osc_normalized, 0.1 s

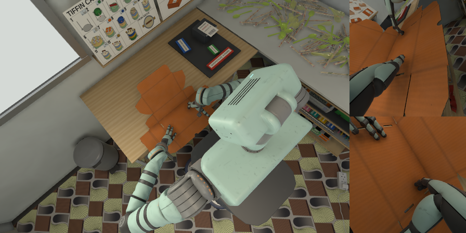R 320 -84 791, -41 -9 -91, 89 19 -42, 81, tips 13 -31 89, 18 110 90, 3 110 91. L 320 153 744, 4 -4 -100, -62 78 -6, 26, tips 46 -87 62, 22 -121 81, 3 -131 82. Base. Camera 67 208 1764, 32 -17 -93, -66 -75 -9

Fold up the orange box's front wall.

[0.002, 0.003, -0.018, 0.000, 0.000, 0.000, -1.00, 0.000, 0.000, 0.000, 0.000, 0.000, 0.000, 0.000, 0.000, 0.000, 0.000, 0.000, 0.000, 0.000, 0.000, 0.000, 0.40, 0.000, 0.000, 0.000, 0.000, 0.000, 0.000, 0.000, 0.000, 0.000, 0.000, 0.000, 0.000]
